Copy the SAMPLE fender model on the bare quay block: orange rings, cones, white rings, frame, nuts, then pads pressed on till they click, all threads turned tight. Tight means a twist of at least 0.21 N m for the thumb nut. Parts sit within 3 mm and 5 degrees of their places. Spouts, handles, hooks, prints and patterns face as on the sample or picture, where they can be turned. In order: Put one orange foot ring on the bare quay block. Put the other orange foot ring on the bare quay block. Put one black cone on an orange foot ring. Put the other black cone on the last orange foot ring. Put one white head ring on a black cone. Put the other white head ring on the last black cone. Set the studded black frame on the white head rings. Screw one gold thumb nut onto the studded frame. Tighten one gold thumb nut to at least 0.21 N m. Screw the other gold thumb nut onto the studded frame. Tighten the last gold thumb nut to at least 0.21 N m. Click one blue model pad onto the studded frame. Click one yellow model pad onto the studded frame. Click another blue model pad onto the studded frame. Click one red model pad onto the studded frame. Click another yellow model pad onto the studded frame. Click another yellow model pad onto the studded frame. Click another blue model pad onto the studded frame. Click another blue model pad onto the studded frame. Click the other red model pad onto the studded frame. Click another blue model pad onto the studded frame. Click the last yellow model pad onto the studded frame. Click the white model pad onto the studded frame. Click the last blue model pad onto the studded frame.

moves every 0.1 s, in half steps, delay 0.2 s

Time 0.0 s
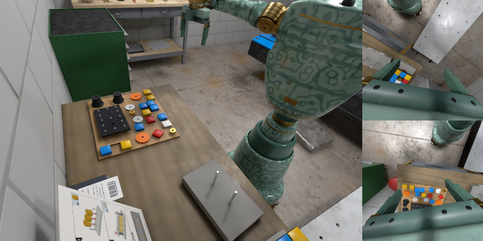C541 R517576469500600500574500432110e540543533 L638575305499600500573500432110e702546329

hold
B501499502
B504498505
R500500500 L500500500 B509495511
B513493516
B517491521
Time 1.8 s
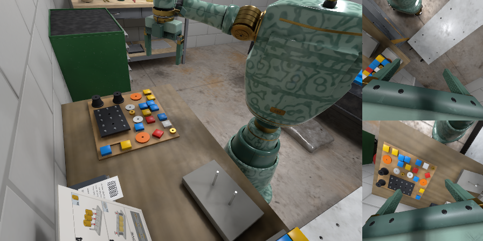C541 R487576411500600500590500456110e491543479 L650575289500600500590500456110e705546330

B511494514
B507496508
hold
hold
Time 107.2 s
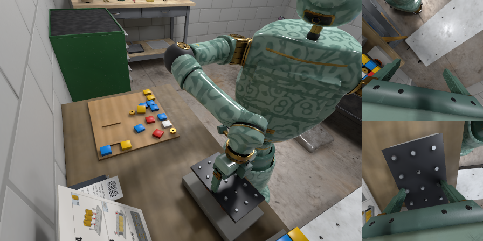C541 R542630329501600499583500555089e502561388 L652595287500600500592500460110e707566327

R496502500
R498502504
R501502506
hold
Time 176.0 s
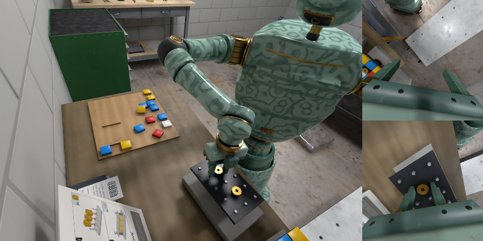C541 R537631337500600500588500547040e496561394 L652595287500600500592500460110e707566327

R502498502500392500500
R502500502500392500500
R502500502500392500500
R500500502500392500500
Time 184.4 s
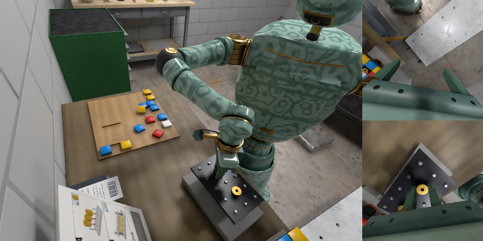C541 R537631337500600500533500594027e495566394 L652595287500600500592500460110e707567327

R498498500500604500500
R498498500500604500500
R498500500500606500500
R498500502500606500500
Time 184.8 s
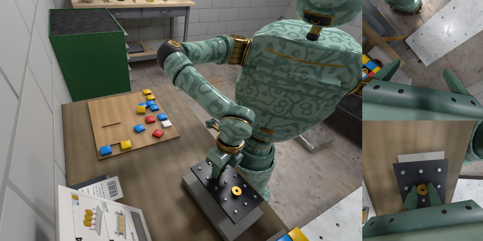C541 R537631337500600500590500544027e496560394 L652595287500600500592500460110e707567327

R498500502500598500500
R498500502500562500500
R500498502500524500500
hold
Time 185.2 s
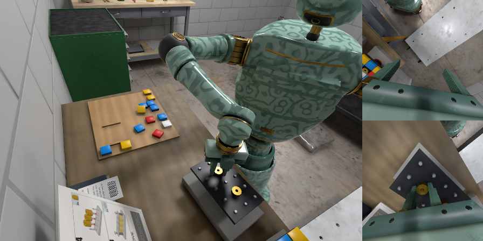C541 R537631337500600500598500481027e498555394 L652595287500600499592500460110e707566327

hold
R498498500500528500500
R498498500500550500500
R498498500500538500500
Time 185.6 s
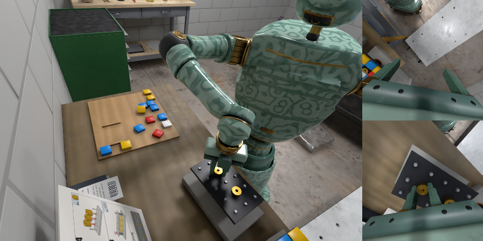C541 R537631337500600500597500477027e498555394 L652595287500600500592500460110e707566327

hold
hold
R500498502500502502515
hold
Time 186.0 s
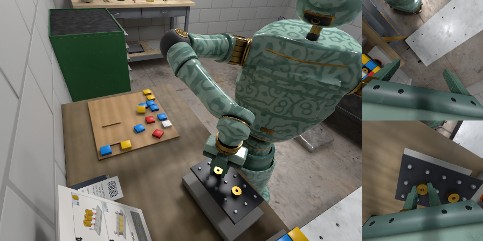C541 R537631337500600500590500457025e499553393 L652595287500600500592500460110e707566327

hold
hold
hold
hold
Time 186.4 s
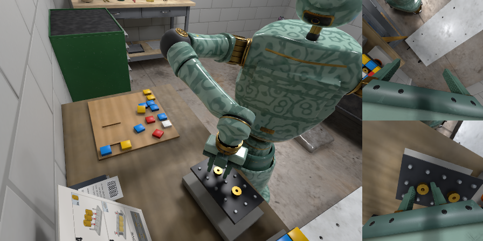C541 R537631337499600500590501456040e499553393 L652595287500600500592500460110e707566327

R500484500
R498468502
R485452508
R464446514500496500500
R435462523500486498500
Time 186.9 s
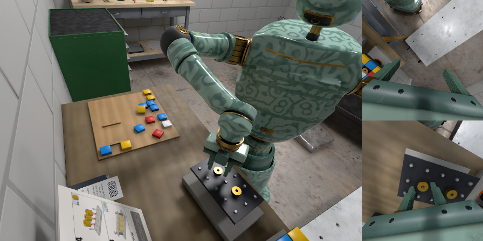C541 R536625337499600500590501456040e498550395 L652595287500600500592500460110e707567327

R412486532500478500510
R399504535500474500500
R399514535500472500500e461526562
R399520535500470500500e467528557
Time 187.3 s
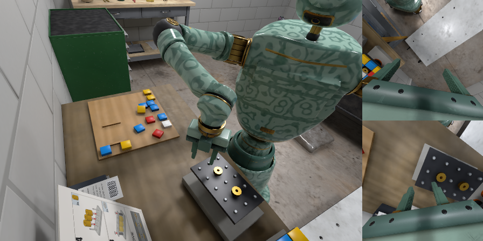C541 R518621343500600500595500469050e489552408 L652595287500600500592500460110e707567327

R401524535500470502500
R401526535500470502500
R402526533500470500500
R402526533500472500500
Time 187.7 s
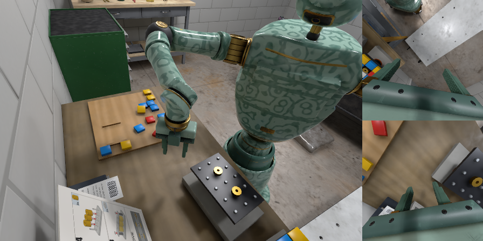C541 R494627352500600500600500494050e483558420 L652595287500600500592500460110e707566327

R402526533500472502500
R402526533500470502500
R402526533500470500500
R402526533500470502500
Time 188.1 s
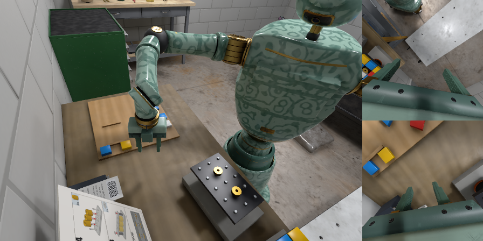C541 R476632358500600500599500513050e480565429 L652595287500600500592500460110e707566327

R402526533500472502500e498514514
R404526533500472502500e500512504
R406524532498472502500
R414522529498478502500
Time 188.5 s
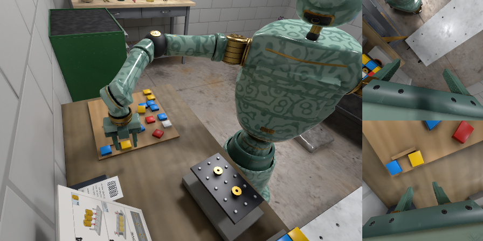C541 R454638366500600500594500534050e479569431 L652595287500600499592500460110e707566327

R427520522500488502500
R448514516500494502500
R467508508
R483502504
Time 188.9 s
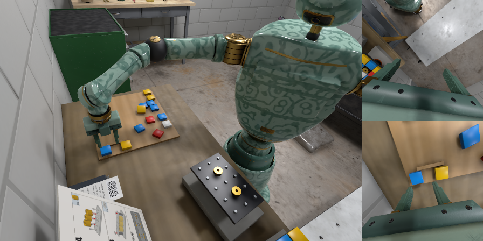C541 R439642371500600500590500544050e480573429 L652595287500600499592500460110e707566327

hold
hold
hold
hold
hold
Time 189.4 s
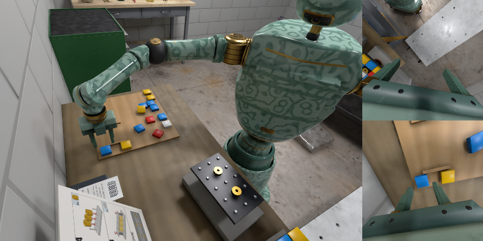C541 R436642372499600500590501544050e480573428 L652595287500600500592500460110e707566327

R500500498
hold
hold
hold
R500510502
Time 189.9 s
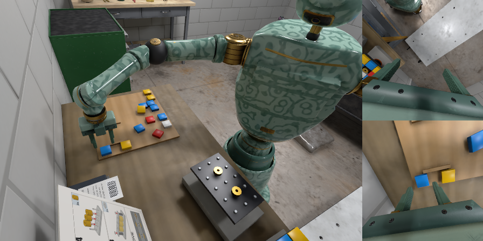C541 R436643372499600500590501544050e480573427 L652595287500600500592500460110e707566327

R498524502
R498536502
R500538500
R500532500
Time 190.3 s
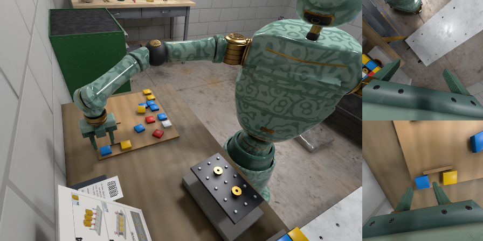C541 R436647372499600500590500544050e480575426 L652595287500600500592500460110e707566327

R500524500
R500514502
hold
hold
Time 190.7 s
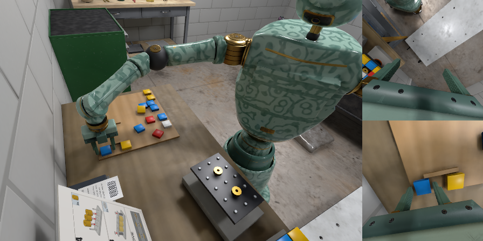C541 R436653372499600500590501544050e481578425 L652595287500600500592500460110e707566327

R502498500500500500460
R502498500500500500460
R500498502500500500462
hold
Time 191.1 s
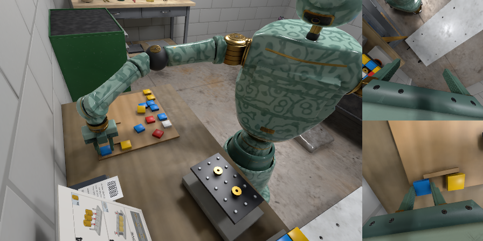C541 R436653372499600500590500544037e481578425 L652595287500600500592500460110e707566327

hold
hold
R500484500
R504466500
R515446496500498500500e494468515
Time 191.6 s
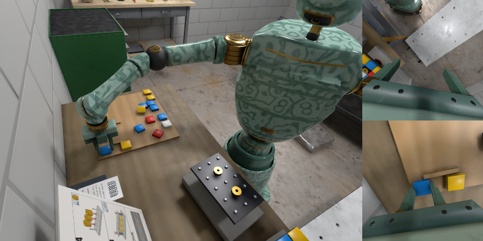C541 R436653372499600500590500544037e481578425 L652595287500600500592500460110e707566327

R531436489500492500500
R559438480500478498500
R584450471500462498500
R598460467502452500500
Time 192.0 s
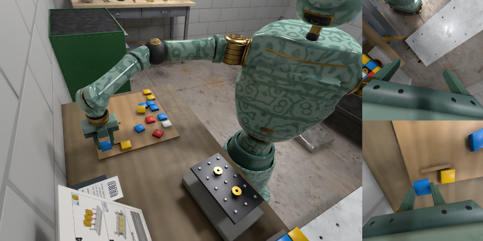C541 R440641370499600500588501548037e480571430 L652595287500600500592500460110e707566327

R603468465502446500500
R603472465500444498500
R603472463500444498500e504482482
R603472463500444498500
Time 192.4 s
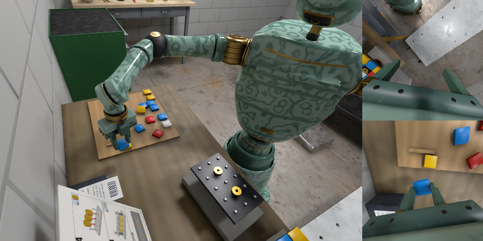C541 R461633363499600500565501576037e479568431 L652595287500600500592500460110e707567327

R603472463500444500500
R601472465500444500500
R601472463500446498500
R603472465500446498500
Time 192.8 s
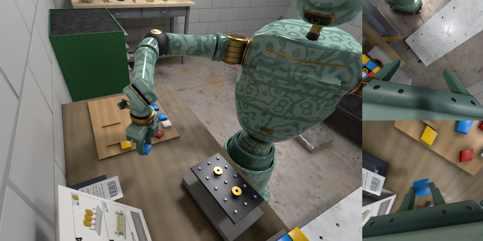C541 R485627353499600500524501597037e481565425 L652595287500600500592500460110e707566327

R603472465500444500500
R601472465500444500500
R601474463500446500500
R603480463500448498500e534484433
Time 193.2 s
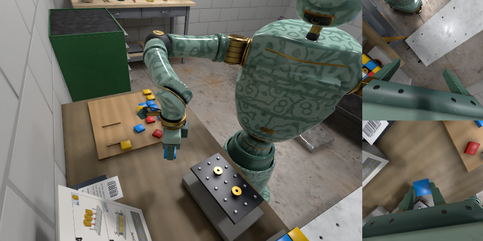C541 R504621346499600500488500599037e485563413 L652595287500600500592500460110e707566327

R601486465500450498500
R590502470500462500500
R573516476500476500500
R544526485498488498500
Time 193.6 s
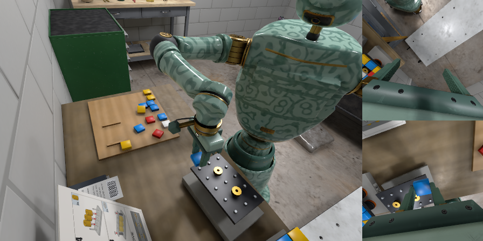C541 R526618338500600500452500588037e492561399 L652595287500600500592500460110e707566327

R519526494498496498500
R504516498
R502506500
hold
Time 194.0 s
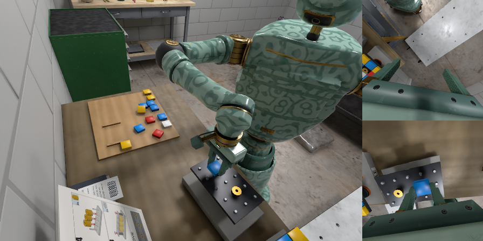C541 R534623335500600500445500583037e495564395 L652595287500600500592500460110e707566327

R500498502
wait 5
R500500502
hold
hold
hold
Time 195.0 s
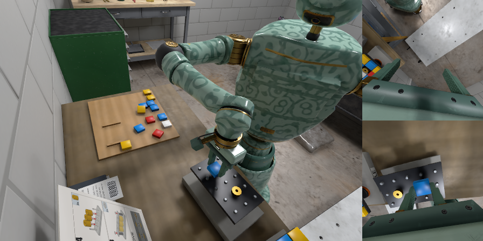C541 R534624335500600500445500583037e495564395 L652595287500600500592500460110e707566327

R489500495
R476504485
R474512485
R481518488
R491518495
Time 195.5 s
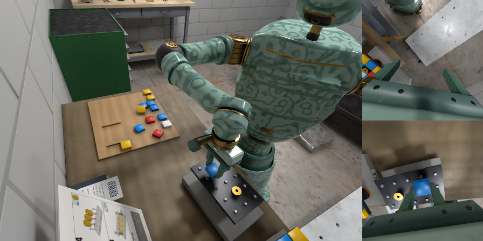C541 R531624333500600500445500583037e495565395 L652595287500600499592500460110e707566327

R496516500
R500516500
R500518500
hold
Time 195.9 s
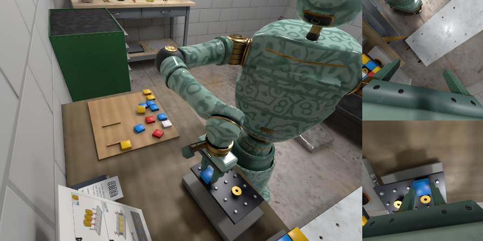C541 R529629332500600500445500583037e495568395 L652595287500600499592500460110e707566327

R500502502
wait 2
R502510502
R500518502
R500522502
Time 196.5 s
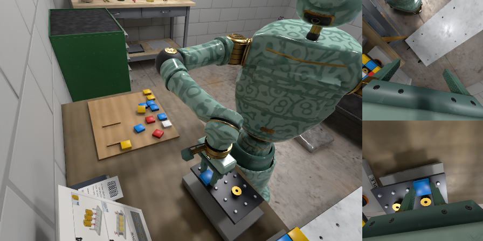C541 R529630332500600500445500583037e495569395 L652595287500600499592500460110e707566327

R500526502
R500526502
hold
hold
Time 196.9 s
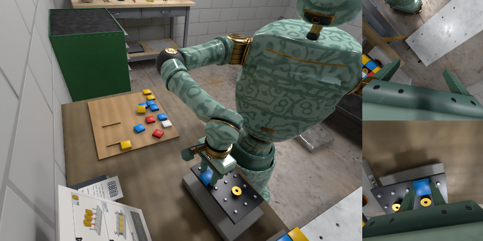C541 R529630332500600499445500583037e495569395 L652595287500600499592500460110e707566327

R500514502
R500502502
R500498502
R500496502
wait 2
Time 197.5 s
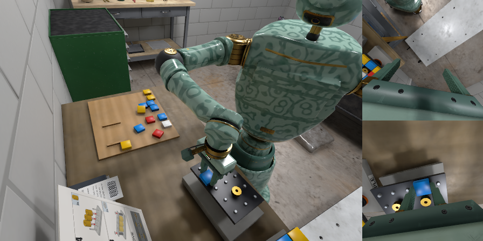C541 R529630332500600500445500583037e495569395 L652595287500600500592500460110e707566327

hold
R502496502500500500510
R502498502500500500508
hold
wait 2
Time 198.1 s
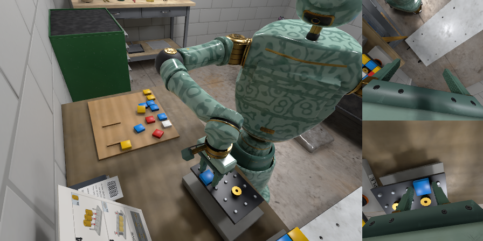C541 R529630332500600499445500583045e495569395 L652595287500600499592500460110e707566327

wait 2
R500484502
R497470506
R489460525500502500500
R478462550502506500500
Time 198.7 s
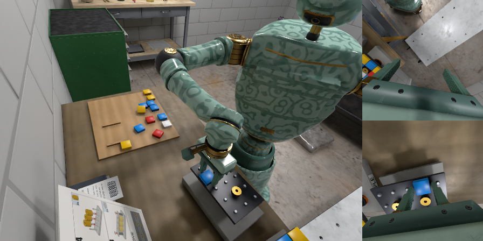C541 R529628332500600500445500583045e494567396 L652595287500600500592500460110e707566327

R465476577500516500500
R455496594500526500505
R453508599502534500500
R455510600502538500500
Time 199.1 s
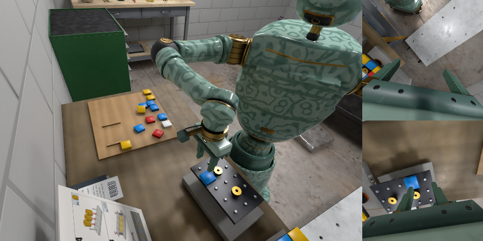C541 R523622345500600499452501588045e486564410 L652595287500600500592500460110e707566327

R454512601502540500500
R454514601502542500500
R454514601502542500500
R454514601502540500500
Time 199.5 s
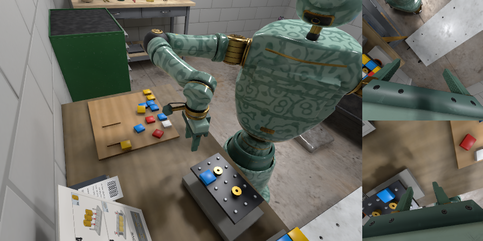C541 R514624366500600499478500598050e480565432 L652595287500600500592500460110e707566327

R454514601502540500500
R454514601502540500500
R454514601500540500500
R454514601500540500500
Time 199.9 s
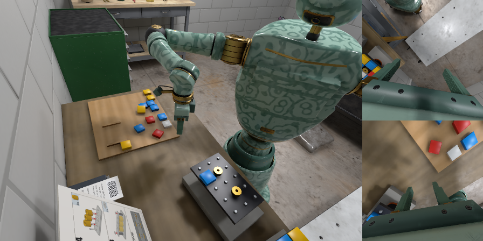C541 R504627387500600500508500600050e480569458 L652595287500600500592500460110e707566327

R452514601502540500500
R453514599502540500500e552526607
R455514600502540500500e561530600
R454514601502540500500e570528594
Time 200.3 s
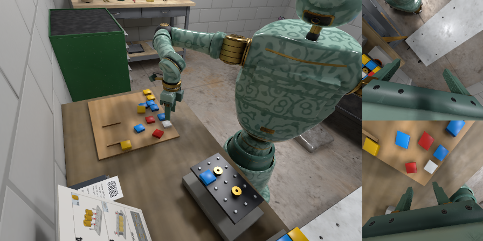C541 R493630411500600499540501592050e490575483 L652595287500600500592500460110e707567327

R454514603502542500500e573520583
R454514601502542500500e571518568
R453514599502540502500e571514562
R452514601502540502500e567514550
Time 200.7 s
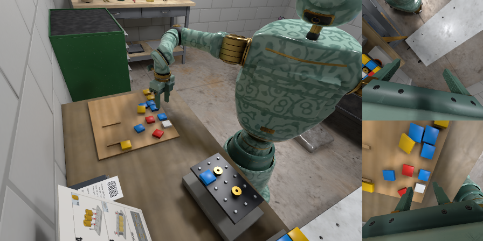C541 R485633429501600500563500578050e505580501 L652595287500600500592500460110e707566327

R454516603502538500500e562514541
R455516598500534500500e553514530
R460522586500524500500e542518521
R468524573502514500500e533522514
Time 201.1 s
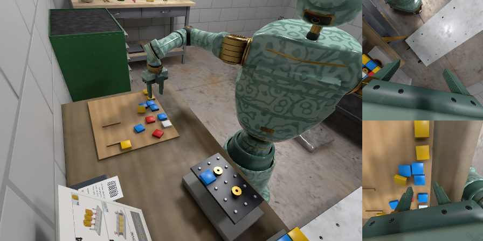C541 R474637453500600499584500555050e518583510 L652595287500600499592500460110e707566327

R478524548502506502500
R489524527
R495514511
hold
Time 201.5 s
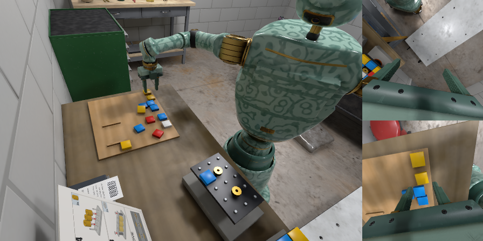C541 R470642464500600500587500549050e523588511 L652595287500600499592500460110e707566327

R500500500
hold
hold
hold
hold
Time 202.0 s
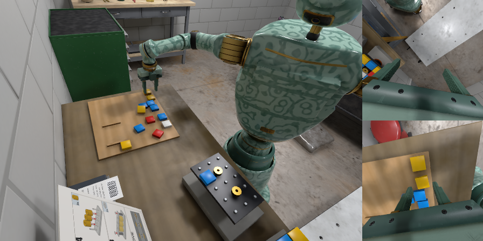C541 R469643464500600500587500549050e524588511 L652595287500600499592500460110e707566327

hold
R498500500
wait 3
R502512498
R502524496
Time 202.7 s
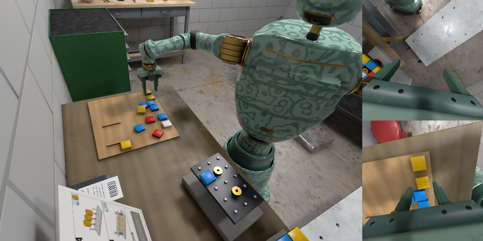C541 R469643464500600500587500549050e523588511 L652595287500600499592500460110e707566327

R502534496e503524494
R502536498e505526494
R500532500e503522494
R500524502
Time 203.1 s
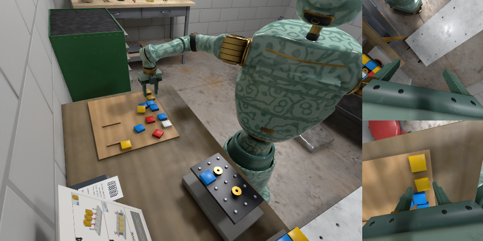C541 R470649463500600500587500549050e524592510 L652595287500600500592500460110e707566327

R502514500500502500500
hold
hold
hold
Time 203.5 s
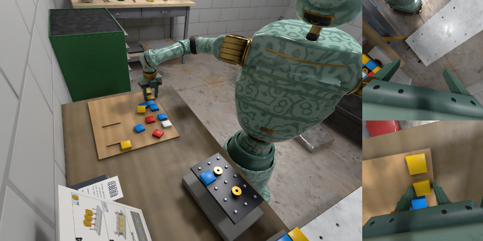C541 R470653463500600500587500548050e524594510 L652595287500600499592500460110e707566327

R500500502500500500460
R500500502500500500460
R500498500500500500463
hold
hold
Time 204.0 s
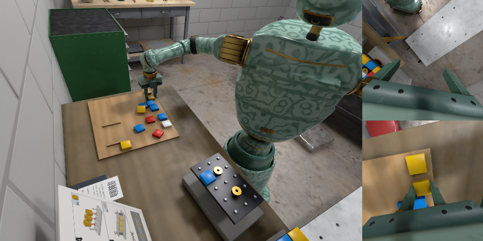C541 R470653463500600500587500548037e524594510 L652595287500600499592500460110e707567327

hold
R500484502
R500468498
R508452487e492476503
R516442470
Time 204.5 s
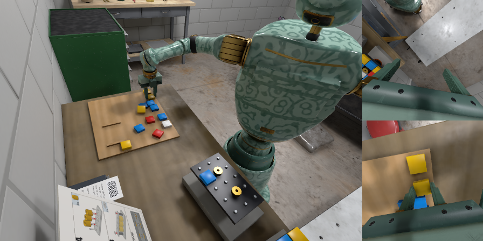C541 R470648463500600500588500548037e524591510 L652595287500600499592500460110e707566327

R527448443500498500500
R538460418e456462483
R543472406e447474472
R545480402500498498500e440476465
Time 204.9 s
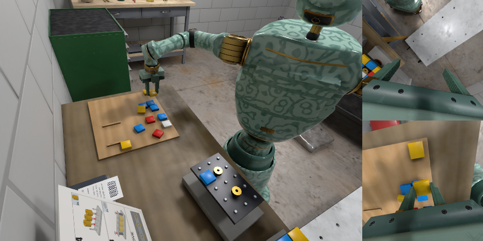C541 R476638449499600501587501549037e518584509 L652595287500600499592500460110e707566327

R545482402e433476454
R545482402498498500500e432480444
R543482402498498500500
R545482402
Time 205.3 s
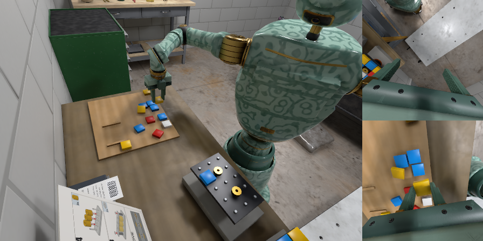C541 R484635431499600501587500550037e504579500 L652595287500600499592500460110e707566327

R545482402498498498500
R543482402
R543482402500498500500
R545482402
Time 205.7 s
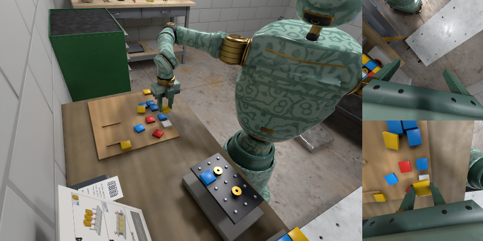C541 R493631410500600500586500551037e489574481 L652595287500600499592500460110e707566327

R545482402498496500500
R545482402e471478386
R545482402
R543482404
